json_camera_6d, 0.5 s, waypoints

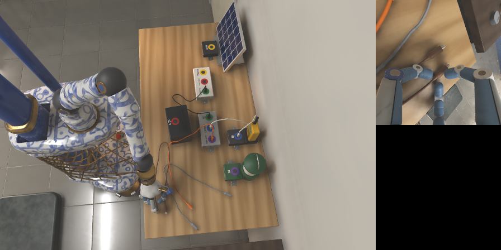R -138 345 1187, 12 83 55, -80 41 -44, 24, tips 0 -20 132, 18 11 132, -16 11 132. Base. Camera 2034, -2 -38 -93
{"arm": {"position": [-0.138, 0.345, 1.187], "rotation": [0.586, 0.385, -0.713, -0.801, 0.408, -0.438], "gripper": 0.024, "thumb": [0.000, -0.020, 0.132], "index": [0.018, 0.011, 0.132], "middle": [-0.016, 0.011, 0.132]}, "base": [0.000, 0.000, 0.000]}

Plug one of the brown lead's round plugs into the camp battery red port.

{"arm": {"position": [-0.138, 0.351, 1.193], "rotation": [0.589, 0.379, -0.714, -0.800, 0.399, -0.448], "gripper": 0.009, "thumb": [0.000, -0.013, 0.132], "index": [0.010, 0.006, 0.132], "middle": [-0.012, 0.007, 0.132]}, "base": [0.000, 0.000, 0.000]}
